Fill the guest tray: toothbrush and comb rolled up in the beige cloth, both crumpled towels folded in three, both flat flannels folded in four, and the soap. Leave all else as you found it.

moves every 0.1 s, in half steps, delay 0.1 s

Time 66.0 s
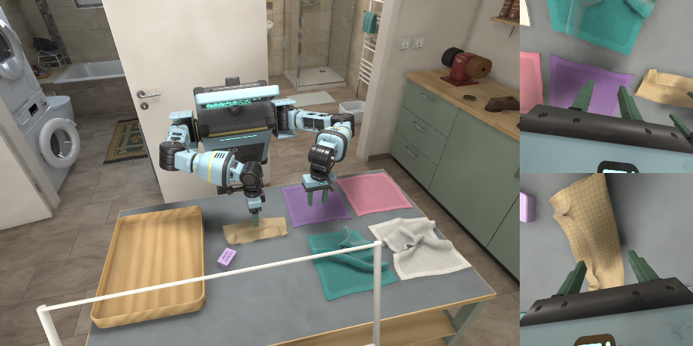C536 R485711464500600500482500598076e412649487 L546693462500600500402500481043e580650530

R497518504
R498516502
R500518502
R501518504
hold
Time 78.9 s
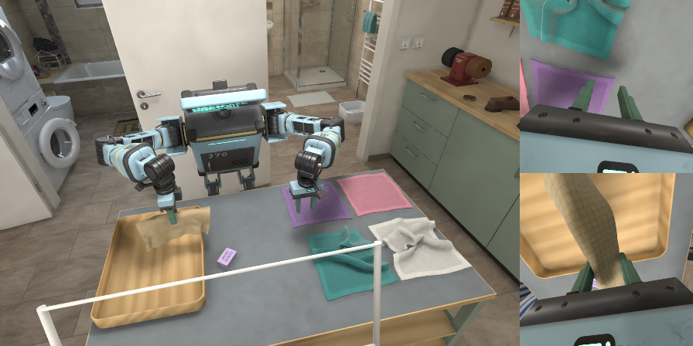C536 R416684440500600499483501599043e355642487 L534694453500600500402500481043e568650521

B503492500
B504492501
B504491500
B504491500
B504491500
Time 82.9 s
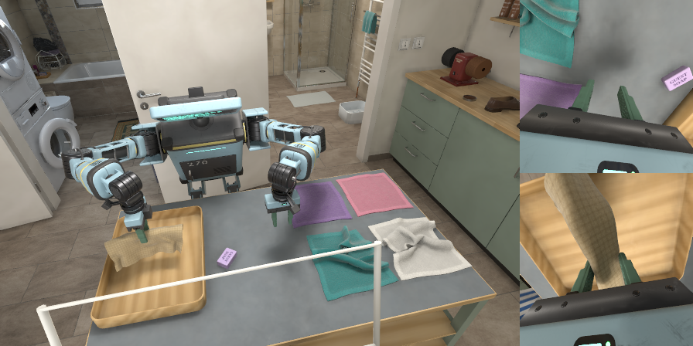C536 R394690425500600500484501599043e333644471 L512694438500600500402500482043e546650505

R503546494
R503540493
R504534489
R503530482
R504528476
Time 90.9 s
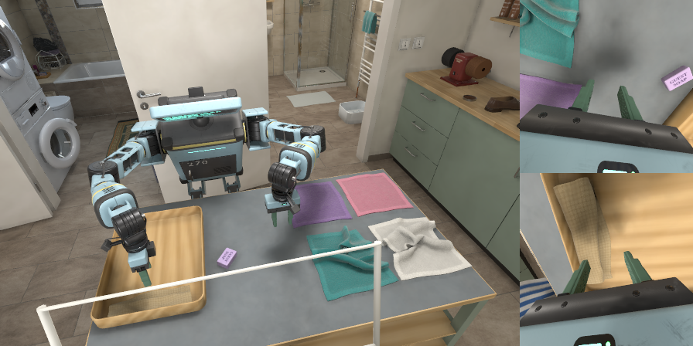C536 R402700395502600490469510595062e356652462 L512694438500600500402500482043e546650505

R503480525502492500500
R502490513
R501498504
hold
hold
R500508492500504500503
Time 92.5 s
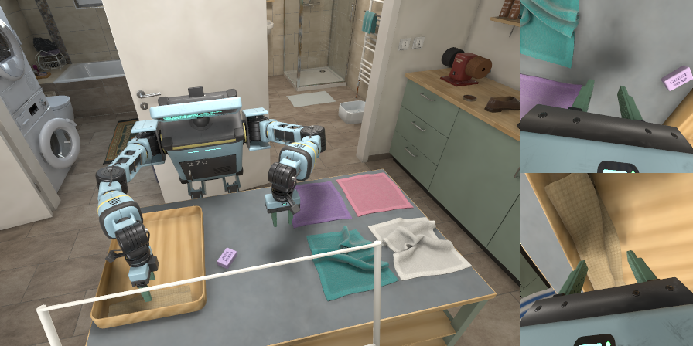C536 R403711388502599489483511598072e363659460 L512694438500600500402500482043e546650505

R501522494
R501516496
R500510500
R500506500
hold
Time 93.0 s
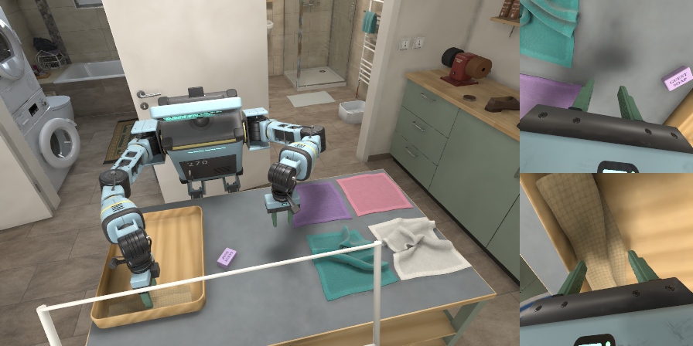C536 R403716386502599488484512598075e364661460 L512694438500600500402500482043e546650505

R500500500
hold
hold
R500502500
R500504500
R500506500
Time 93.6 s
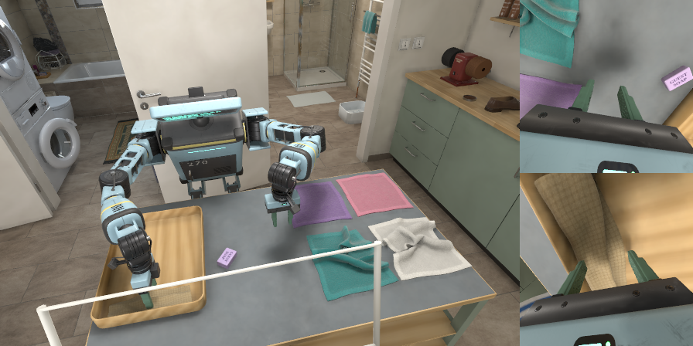C536 R403717386502599488483512598075e364662460 L512694438500600500402500482043e546650505

R500506500
R500506500
R500506500
R500504500
R500504500
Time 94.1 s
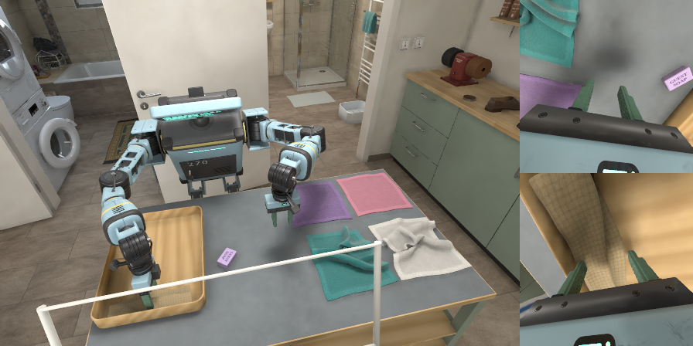C536 R403719386502599488483512598075e364662460 L512694438500600500402500482043e546650505

R500506500
R500506500
R500506500
R500506500
R500506500
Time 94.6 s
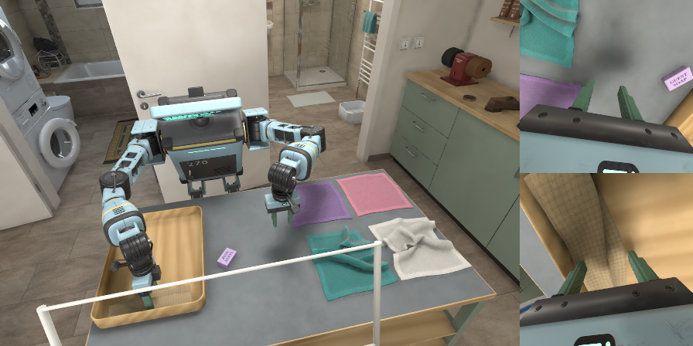C536 R403720386502599488483512598075e364663460 L512694438500600500402500482043e546650505

R500500500
hold
hold
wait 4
R500502502
R499502506
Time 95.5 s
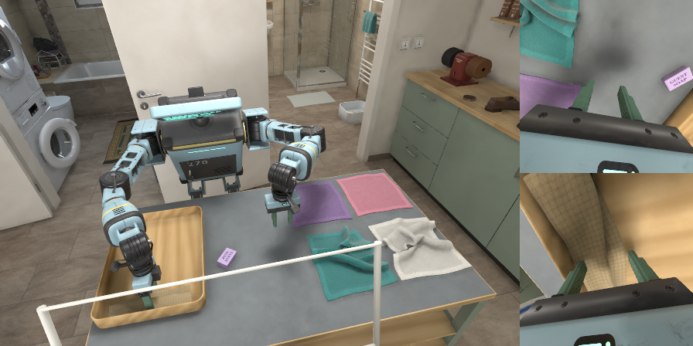C536 R403720386502599488483512598075e364663460 L512694438500600500402500482043e546650505

R499502508
R497502507
R498500510
R498500512
R497502514
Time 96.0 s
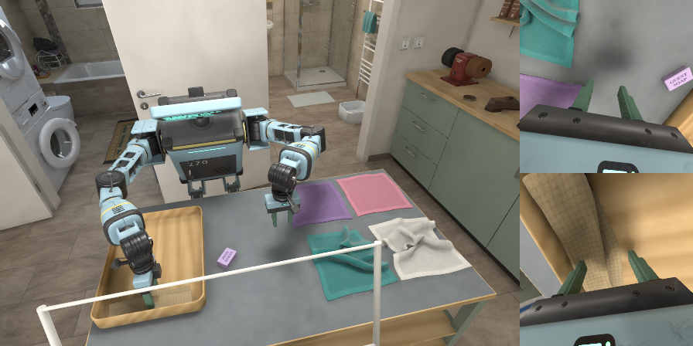C536 R403720389502599488483512598075e360663460 L512694438500600500402500482043e546650505

R497502514
R497502516
R497500518
R497498518
R497500518
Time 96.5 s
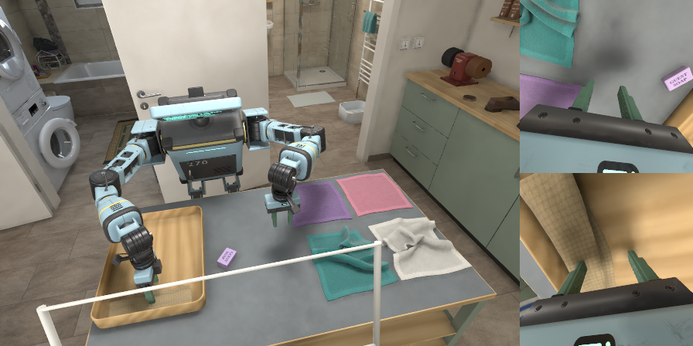C536 R402720393502599488483512598075e355662461 L512694438500600500402500482043e546650505

R497502518
R497500514
R498500510
R499500506
hold
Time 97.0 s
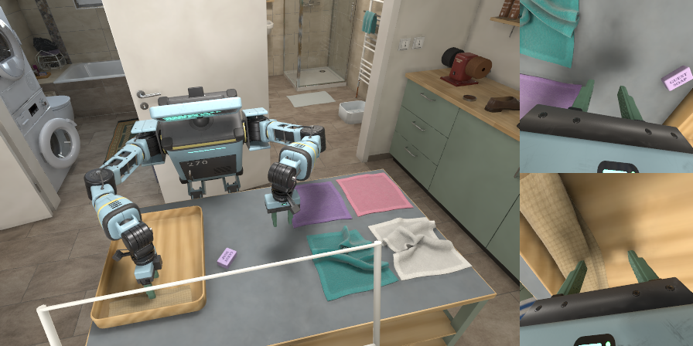C536 R401720397502599488483512598075e350661462 L512694438500600500402500482043e546650505

hold
hold
R500494498
R500488498500500500497
R499482494502500500500
R500478490504500501497
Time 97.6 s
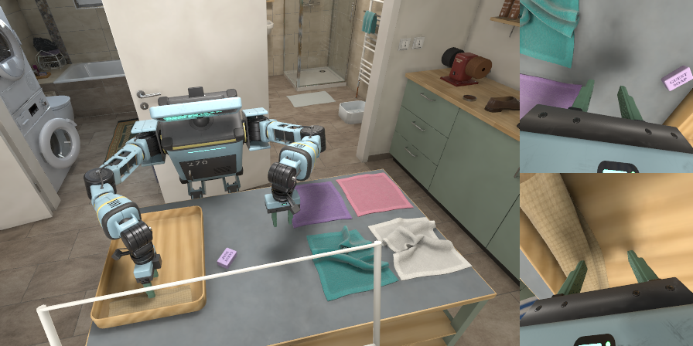C536 R401719396502599488484512598072e350661462 L512694438500600500402500482043e546650505

R499480486
R496486477504500501500
R491490464506500501500
R492494458506500501497
R491496462506500501500
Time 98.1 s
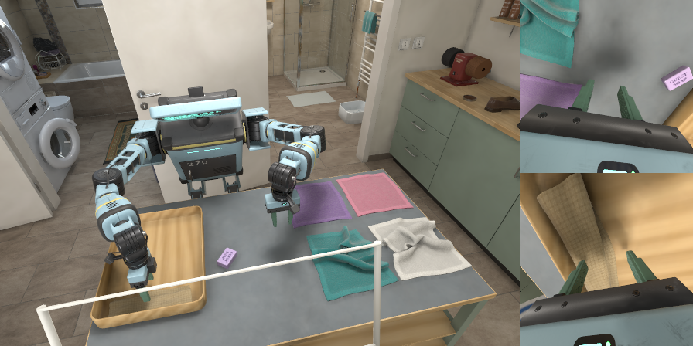C536 R400714389502600493483507598068e358660460 L511694438500600500402500482043e546650505

R493500470506500501500
R494506480
R496512489
R495512493
R499512496
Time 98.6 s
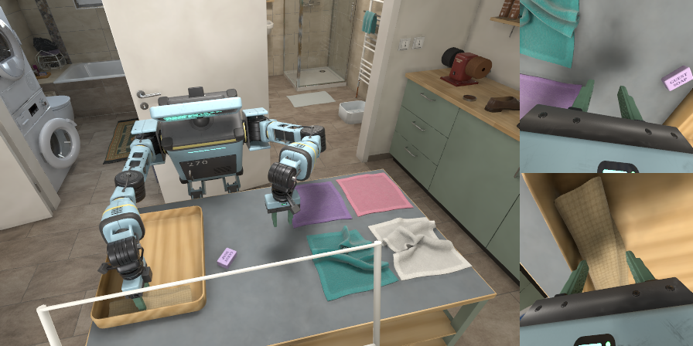C536 R398716384502600496483504599068e377664460 L512694438500600500402500482043e546650505

hold
hold
hold
R498500500
hold
R500502500
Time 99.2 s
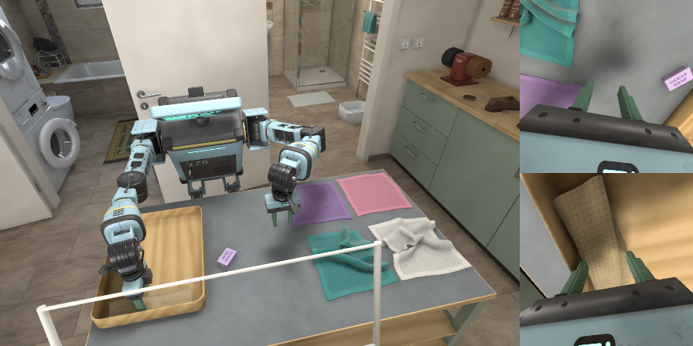C536 R398717383501600496483504599068e379665460 L512694438500600500402500482043e546650505

R500506500
R498508500
R500506500
R500506500
R500506500
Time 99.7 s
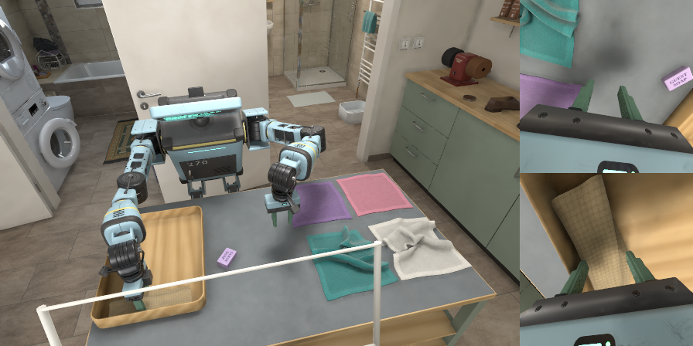C536 R398718383501600496483504599068e378665460 L512694438500600500402500482043e546650505

R500508500
R500508500
R500508500
R500500500
hold
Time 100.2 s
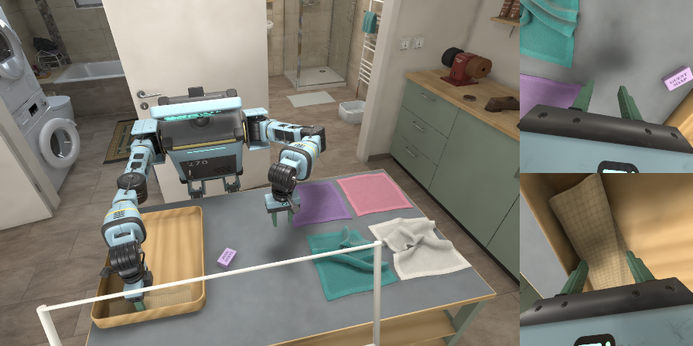C536 R398720383501600496483505599068e378666460 L512694438500600500402500482043e546650505

hold
hold
hold
hold
R500500502500500502505
R500498502500500502511
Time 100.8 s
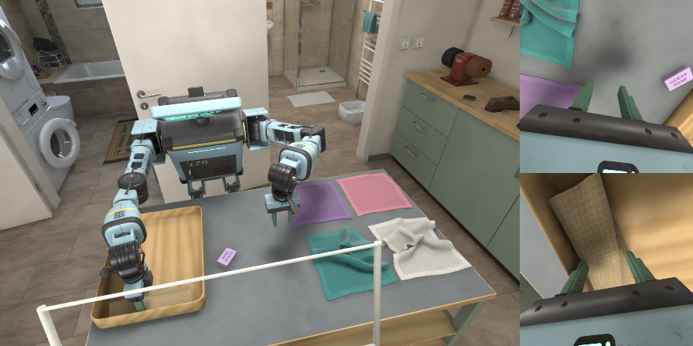C536 R398719383501600496483504599068e379666460 L512694438500600500402500482043e546650505

R500496500
hold
R502498500
R500498500
hold
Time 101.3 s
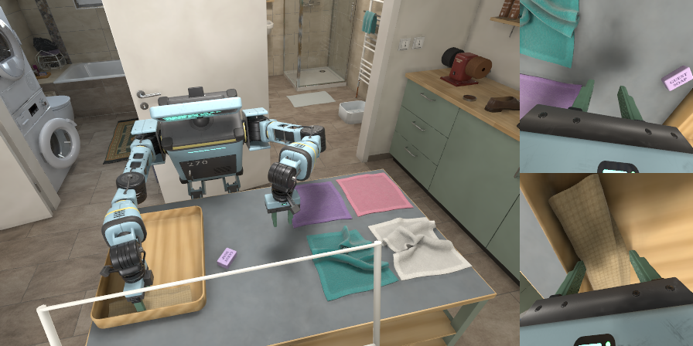C536 R398719383501600496483504599079e378665460 L512694438500600500402500482043e546650505

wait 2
R500502500
R500504500
R500508500
R500508500
R500506500
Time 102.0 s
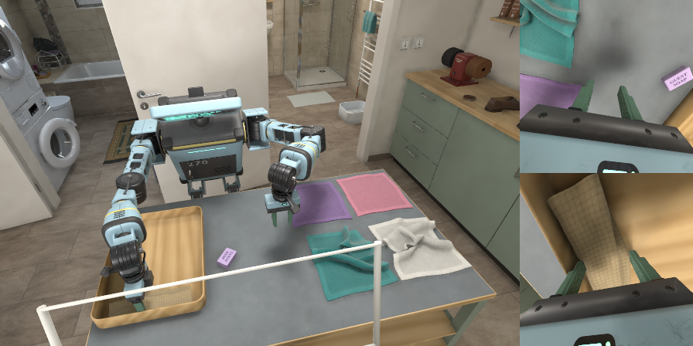C536 R398720383501600496483504599079e377666460 L512694438500600500402500482043e546650505

R500506500
R500508500
R500508500
R500498500
hold
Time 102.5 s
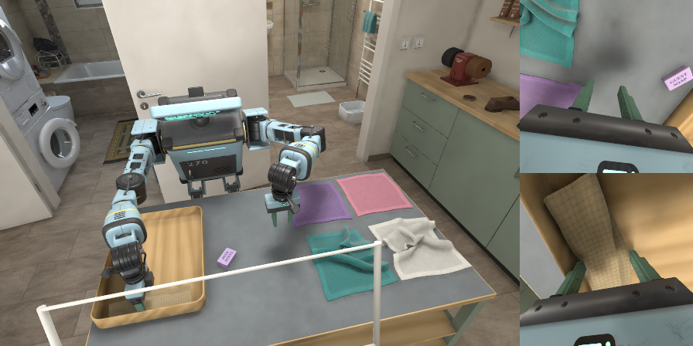C536 R398721383501600495483505599079e377666460 L512694438500600500402500482043e546650505

hold
hold
R500500500
hold
R500500500500500500497
hold
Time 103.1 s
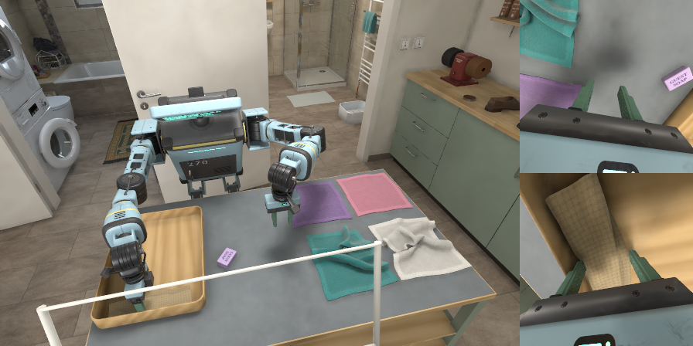C536 R398720383501600496483504599079e378666460 L512694438500600500402500482043e546650505

R500502500500500500497
hold
R498500500500500500497
R498500500
R500500500500500500497
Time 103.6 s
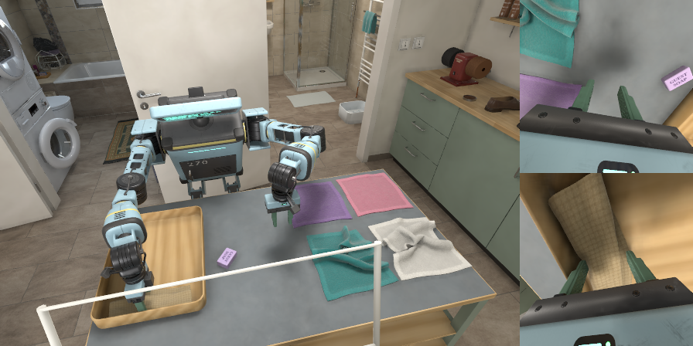C536 R398721383501600496483504599070e377666460 L512694438500600500402500482043e546650505

hold
R500502500500500500497
hold
R500502500500500500497
hold
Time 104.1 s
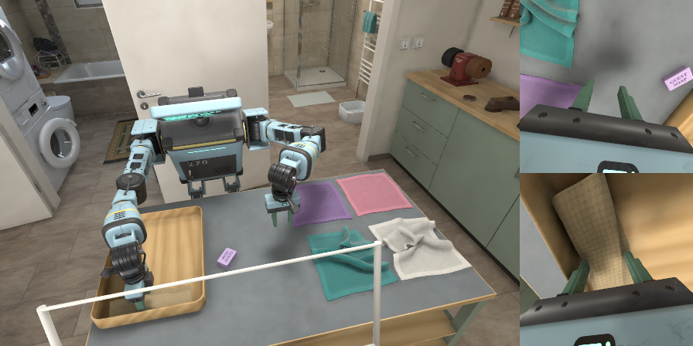C536 R398721383501600496483504599064e377666460 L512694438500600500402500482043e546650505

R500500502500500500497
hold
R498500500500500500497
hold
R500502500500500500497
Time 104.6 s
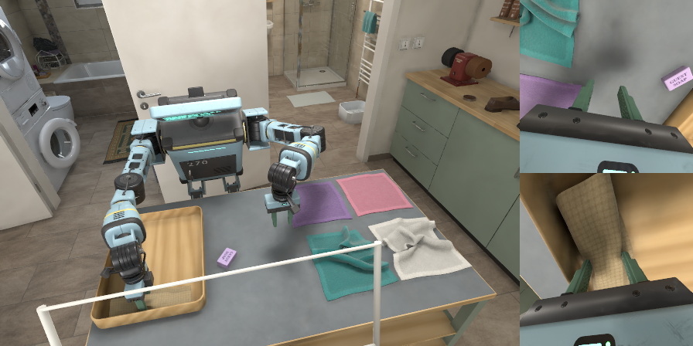C536 R398721383501600495483505598055e376666460 L511694438500600500402500482043e546650505

hold
R500500500500500500497
hold
hold
R500500500500500500497
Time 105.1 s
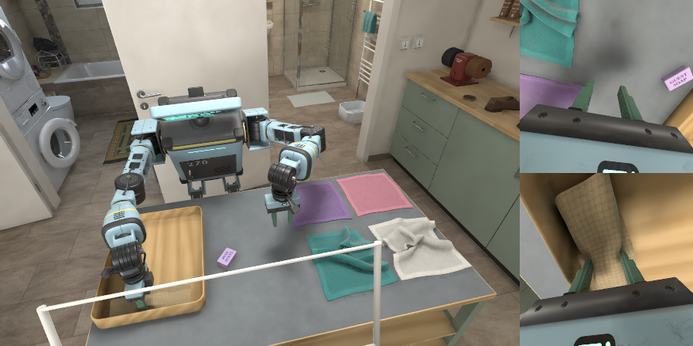C536 R398721383501600495483505598049e376666460 L512694438500600500402500482043e546650505

hold
R500500500500500500497
hold
R500504502500500500497
R500506502502500500497
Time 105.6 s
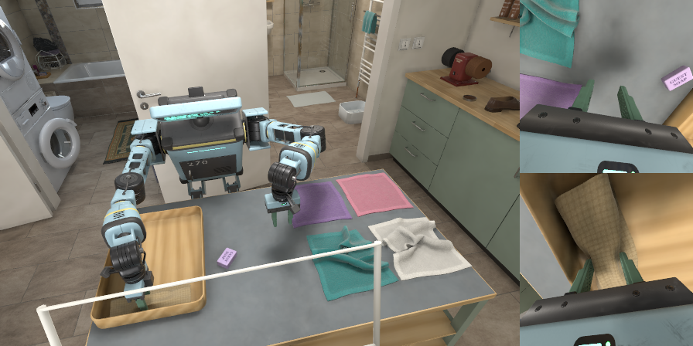C536 R398720383501600495483505598047e376666460 L512694438500600500402500482043e546650505

R498506500502500500497
hold
R500504500500498500497
hold
R500504500500500500497
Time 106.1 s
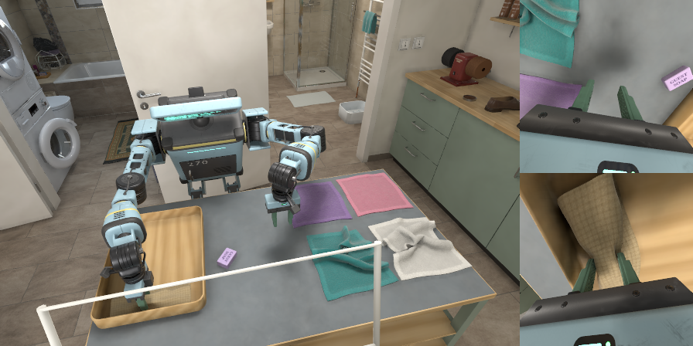C536 R398720383501600496483504598040e377666460 L512694438500600500402500482043e546650505

hold
R500506500500500500497
hold
R498506500500500500497
hold
